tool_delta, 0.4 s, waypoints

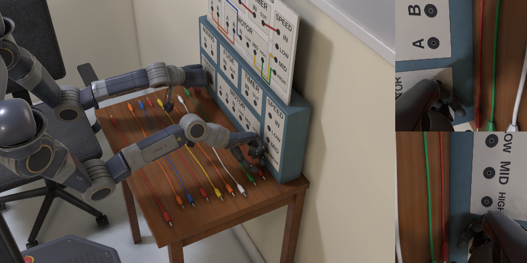R 139 1085 1000, 56 67 -49, 65 0 76, 11, tips 15 28 124, 16 65 125, 6 43 74, -10 40 66, -21 39 59. L -44 1085 1396, -1 66 75, -100 0 -2, 11, tips 15 -28 124, 16 -65 125, 6 -44 74, -10 -41 66, -21 -39 60. Base. Camera 1120, -2 69 73, 100 3 0

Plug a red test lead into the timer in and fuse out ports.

R520502518500496500501t500500500i500500500m500500500r500500500l500500500 L521498519501497501500t500500500i500500500m500500500r500500500l500500500 B500500500
